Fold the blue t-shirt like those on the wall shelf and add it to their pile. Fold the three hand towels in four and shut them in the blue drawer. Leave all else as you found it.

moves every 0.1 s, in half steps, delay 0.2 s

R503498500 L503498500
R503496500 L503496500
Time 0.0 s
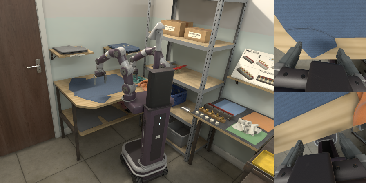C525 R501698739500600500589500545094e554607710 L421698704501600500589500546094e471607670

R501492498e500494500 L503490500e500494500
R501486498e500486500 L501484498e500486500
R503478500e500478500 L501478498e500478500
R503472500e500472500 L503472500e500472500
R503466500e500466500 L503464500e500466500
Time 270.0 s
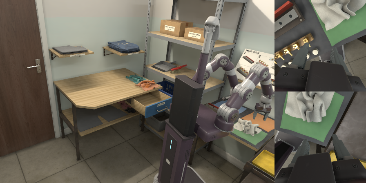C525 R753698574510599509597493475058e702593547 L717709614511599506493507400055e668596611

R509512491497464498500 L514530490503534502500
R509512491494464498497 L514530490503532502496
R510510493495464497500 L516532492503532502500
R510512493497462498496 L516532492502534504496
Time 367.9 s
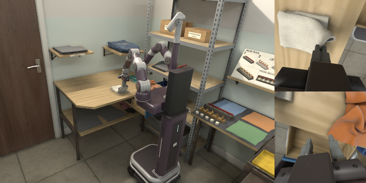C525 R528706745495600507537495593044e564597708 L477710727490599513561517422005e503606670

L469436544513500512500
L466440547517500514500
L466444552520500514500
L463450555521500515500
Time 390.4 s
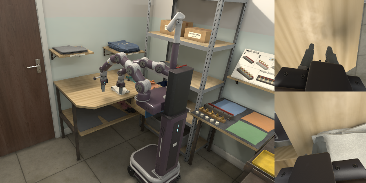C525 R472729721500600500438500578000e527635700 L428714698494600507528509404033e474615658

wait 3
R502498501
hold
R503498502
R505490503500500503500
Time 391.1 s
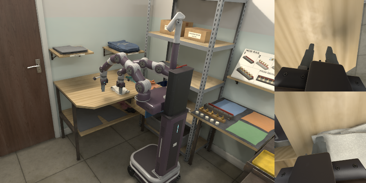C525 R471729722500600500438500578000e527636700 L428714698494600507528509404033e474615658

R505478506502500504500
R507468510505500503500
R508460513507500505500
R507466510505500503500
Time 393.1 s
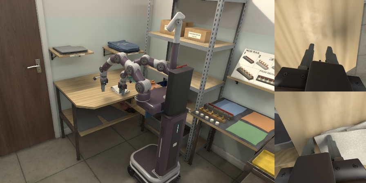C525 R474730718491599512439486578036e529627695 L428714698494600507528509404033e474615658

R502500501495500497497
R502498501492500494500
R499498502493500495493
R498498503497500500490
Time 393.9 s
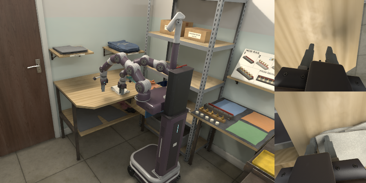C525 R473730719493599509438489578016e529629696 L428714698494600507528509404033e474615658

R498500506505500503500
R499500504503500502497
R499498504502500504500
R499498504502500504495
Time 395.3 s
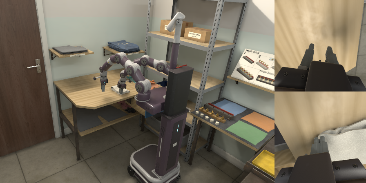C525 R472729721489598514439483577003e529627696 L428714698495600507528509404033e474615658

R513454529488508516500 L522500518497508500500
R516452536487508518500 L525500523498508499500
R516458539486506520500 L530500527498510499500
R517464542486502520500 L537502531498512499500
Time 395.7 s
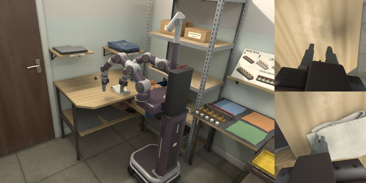C525 R474721727479598508445482582003e536619701 L431715702495600505523506403033e476616661

R516470546486500520500 L540504533498512499500
R518474547484500518500 L543504536498512499500
R518478547484500516500 L545504537497512500500
R515484545487502515500 L546504538499512502500
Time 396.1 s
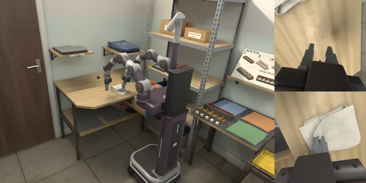C525 R477714736466594498449483584003e543616709 L438716709497600504515505401033e480617665

R513490541489502512500 L549506538500512500500
R512496535489502509500 L551508539500512500500
R511498533489502509500 L548508537500512500500
R510502527493502507500 L540506531500510500500
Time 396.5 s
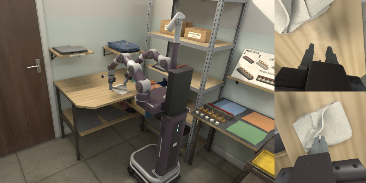C525 R480712745458590490451487586003e547618716 L448717717497600503507504400033e485619670

R507500517495500504500 L528502520501506498500
R504498505496500502500 L516500509
R503498500
R501498498
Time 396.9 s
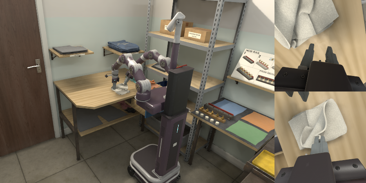C525 R481712750454588485451490587003e548620720 L455718723497600503501503400033e488620673

hold
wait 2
L500498497
hold
R500498497
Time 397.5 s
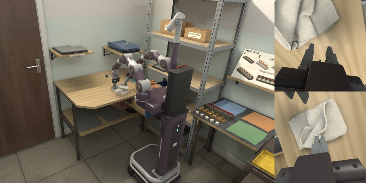C525 R481712750454587484452490587003e549620720 L455719723497600504501504400033e488620673

hold
hold
hold
L508504506502486501500
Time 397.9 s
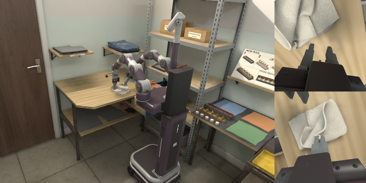C525 R481712750454587484452490587003e548620720 L455719723497600504501504400033e487620673

L516510512502474501500
L520514514503468500500
L518514516504466501500
L518514516504466501500
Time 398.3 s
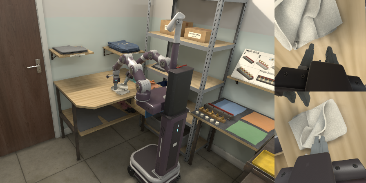C525 R481712750454587485452490587003e548620720 L457721725497600504516505401033e489621675

L520514514503466500500
L517516514504466498500
L517518514504468498500
L516522512503470500500
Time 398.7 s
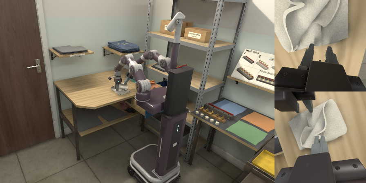C525 R481712750454587485452490587003e548620720 L461724729495600506540507409033e491624677

L513526509503474500500
L508524506503484500500
L504522501
L501512498
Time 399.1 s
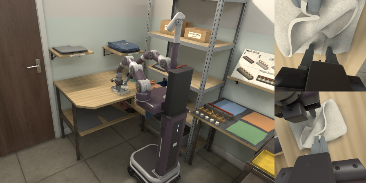C525 R481712750454587485452490587003e548620720 L463730731495600506556508417033e492627679

L501504498500500500500
hold
hold
L501500498497500498497
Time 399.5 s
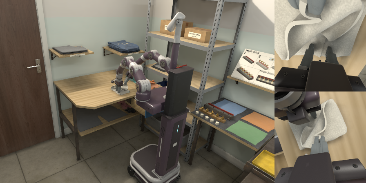C525 R481712750454587485452490587003e548620720 L463731731495600506556508418033e491629680

L500500500495500497492
hold
L499500502498500499496
L498500503502502501500
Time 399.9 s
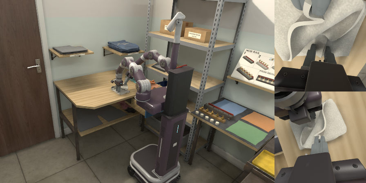C525 R481712750454587484452490587003e548620720 L463731731496600504557506418025e491630680

L498500503502502501494
L498500503503500502500
L498500503503500502496
L498500503
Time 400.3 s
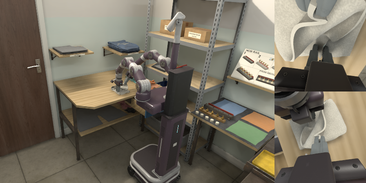C525 R481712750454587484452490587003e548620720 L463731732495600505556507418016e491630680

L498500503502500501496
L498500503
L498500503502500501495
L498500503503500502500
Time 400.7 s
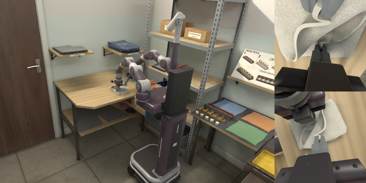C525 R481712750454587485452490587003e548620720 L462731733494600507556509418006e491630680

hold
L500498500
hold
L500498500
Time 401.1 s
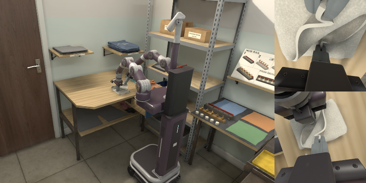C525 R481712750454587484452490587003e548620720 L461731734493599508556510418003e491630680

L501496498
L502488494500500500500
L504480491498498499500
L509476484497496498500
L515480479497496498500
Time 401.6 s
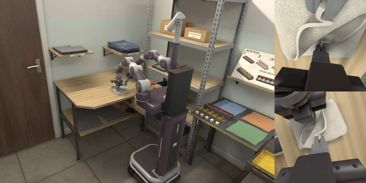C525 R481712750454587484452490587003e548620720 L462729734493599508556510418003e491628680

L520484472498494499500
L521488471497494498500
L514492480
hold
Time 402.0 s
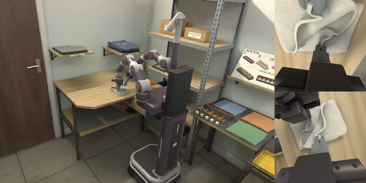C525 R481712750454587484452490587003e548620720 L465726729494600506560508420003e493623677

hold
hold
hold
L513498482501498498500
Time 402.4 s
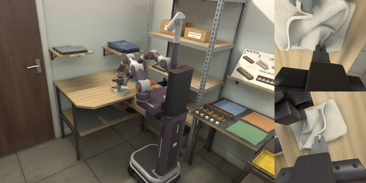C525 R481712750454587484452490587003e548620720 L466725728495600505560507420003e493622677

L523500467500496497500
L526502464498496496500
L525506469
L523508472497498498500
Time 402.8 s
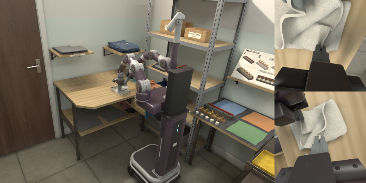C525 R481712750454587484452490587003e548620720 L469725724496600505562507421003e494619675

L519510474497500498510
L514506480498500499507
L509500487500500500506
L507498490
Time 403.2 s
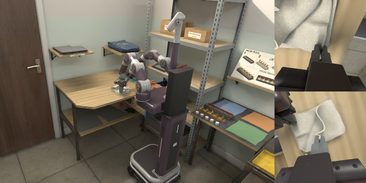C525 R481712750454587484452490587003e548620720 L473728718498600503562504422011e496617674

L506498492498500499510
L504496491
L501490488500500500505
L493476483502500501500
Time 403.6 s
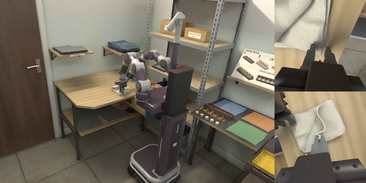C525 R481712750454587484452490587003e548620720 L474728717498600503562504422027e496616674

L482462477503500502504
L465460470
L451466462502500501504
R501500498 L439476459502500501500
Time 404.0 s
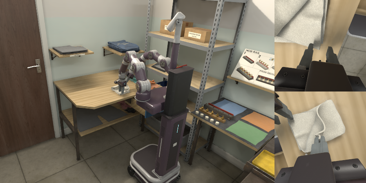C525 R481712750454587484452490587003e548620720 L472722713497600505562506422036e495611669

L436484459502500501500
L457490471500500503500
hold
hold
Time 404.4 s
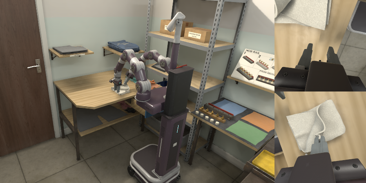C525 R481712750454587484452490587003e548621720 L459718705497600506562507422040e489608663

hold
hold
R497496483506500495500 L478496482
R494496467511500491500 L456492466
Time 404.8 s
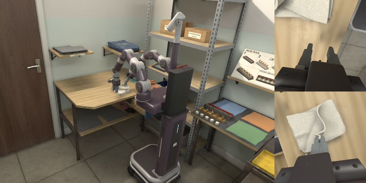C525 R481712750454587484452490587003e548620720 L459718704496600506562507422040e489608663

R490496456513498489500 L447490457
R490498456514498488500 L449492458
R491506454514498483500 L452494463
R489514450516496482500 L457494467
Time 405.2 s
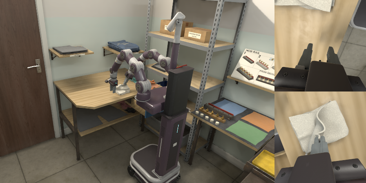C525 R479712744459591491450486586003e546616713 L450716698496600506562507422040e484608658

R487518446516496482500 L462492468
R487520446516496482500 L463492469
R490524449514496480500 L470494473
R491526454512496479500 L476496478
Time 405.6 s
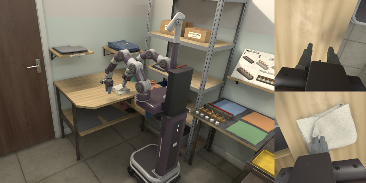C525 R476715733471596501447483583003e539617705 L441715691496600506562507422040e480608654

R493526458507496480500 L485498487
R495528462503496482500 L491498491
R497528466500494483500 L495498494
R498522472500494486510 L496496495
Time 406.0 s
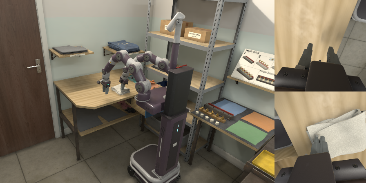C525 R474722723487599507441487580003e533622698 L436715686496600506562507422040e478608652

R502512480500496490508
R505504486499500494507
R507500493498500499500
R509498494497500500509
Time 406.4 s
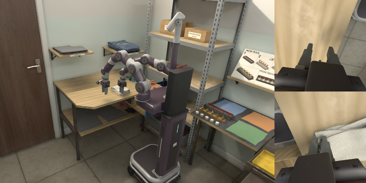C525 R474725718495600507438492578012e529626696 L435715686496600506562507422040e477608652

R509496494
R510490497500500500510
R511476505
R511464515500500500509
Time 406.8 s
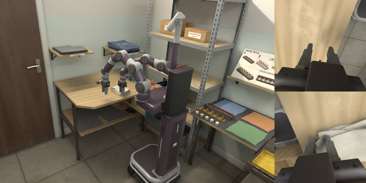C525 R475725717495600506438493578039e530625696 L435715686496600506562507422040e477608652

R508468533498500499500
R505480548498500499508
R505492558497500498500
R504494557
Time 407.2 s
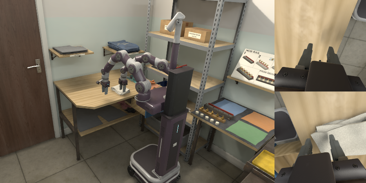C525 R476719722496600505438493578056e532623699 L435715686496600506562507422040e477608652

R503496537
R502498514
hold
L501498498
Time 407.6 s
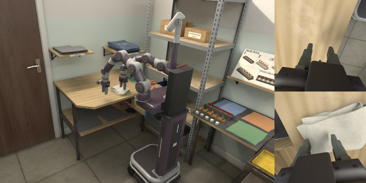C525 R477719732497600504438495578056e532625704 L435715686496600506562507422040e477608652

R501502498
R502524501498500499500
R500548503
R500552503498500499500
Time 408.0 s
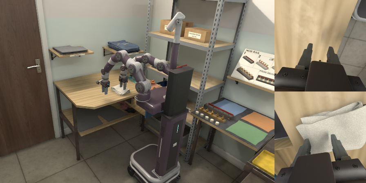C525 R476719732497600504438495578056e532627704 L435715686496600506562507422040e477608652

R502540501500500500492
R503522500500500500500
R503508500
R503506500500500500497
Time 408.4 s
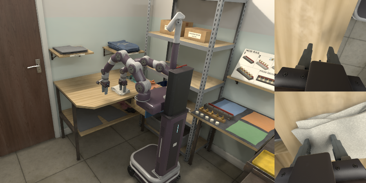C525 R476729732498600503438496578048e530633705 L435715686496600506562507422040e477608652

hold
hold
R503506500500500500492
hold
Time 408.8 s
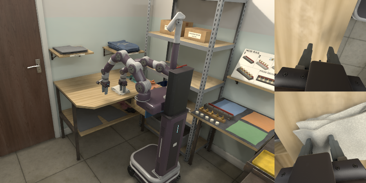C525 R476729732498600503438496578046e530634705 L435715686496600506562507422040e477609652

R503504500500500500490
R503504500500500500490
R503506500500500500492
hold
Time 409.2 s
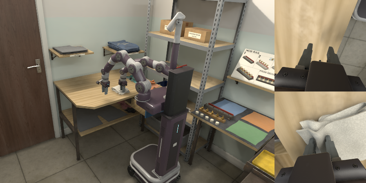C525 R476729732498600503438496579030e530634705 L435715686496600506562507422040e477609652

R504506501500500500490
R504506501500500500490
R503506500498500499492
hold
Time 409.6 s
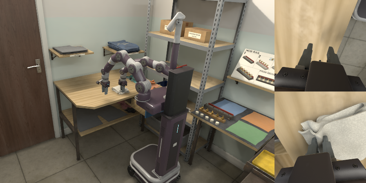C525 R476729733498600504438496579017e530634705 L435715686496600506562507422040e477609652

R504504498499500502493
R504504498499500502493
R504504498500498500493
hold
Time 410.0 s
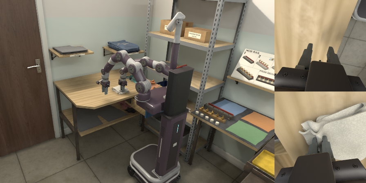C525 R476729733498600503438496579014e530634705 L435715686496600506562507422040e477609652

R504502498
hold
R506502499
hold
R504502498
hold
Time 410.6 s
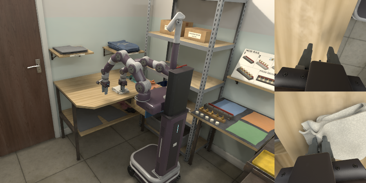C525 R476729733498600503438496578014e530634705 L435715686496600506562507422040e477608652

hold
R503492500500500500500
R503482500
R502468501502500501500
R503456502503500502500
R502444504503500502500
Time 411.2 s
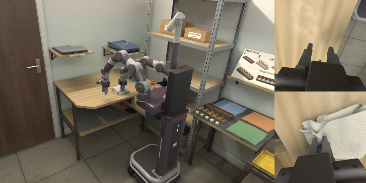C525 R476726733498600503438496579014e530631705 L435715686496600506562507422040e477608652

R501438506503500502500
R503432507505500503500
R504428508505500503500
R509426504505502503500
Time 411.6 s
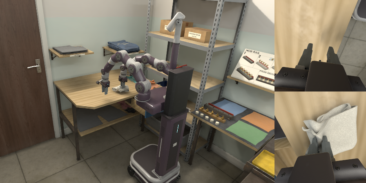C525 R475715734496600506439493579014e534623704 L435715686496600506562507422040e477608652

R516426499504506505500
R525428493504510505500
R529432491502512504500
R526446491502510501500
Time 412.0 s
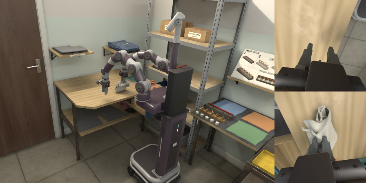C525 R477700734493599509441488580014e540612701 L435715686496600506562507422040e477608652

R519462494502508501500
R512480497
hold
hold
